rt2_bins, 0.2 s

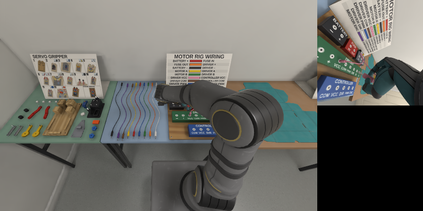R 404 -12 187, -29 -55 -78, 85 -53 6, 1, tips 15 29 91, 15 46 92, 6 38 53. Base. Head 0 52. Camera 14 159 703, 62 0 -79, 0 -100 0

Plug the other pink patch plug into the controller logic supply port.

0 109 100 111 101 146 130 254 128 128 128 128 128 128 128 128 128 128 128 128 128 128
